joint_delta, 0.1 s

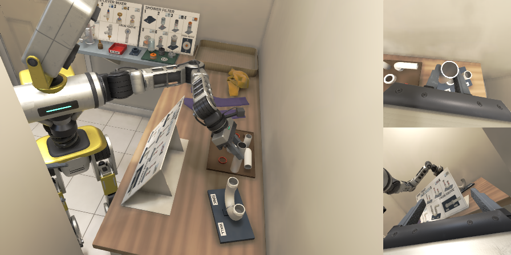R joints -49 10 -2 128 -60 59 -88, 216 -59 136, 46 85 26, 85 -34 -41, 110. L joints 112 86 -103 114 -128 82 71, 460 499 272, 53 49 -70, 68 -74 0, 31. Torso joints 472. Base. Camera 878 -15 923, -61 43 -67, 50 86 10

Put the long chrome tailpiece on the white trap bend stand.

R500500500499500501499500 L513443460472498490541490 B500500500
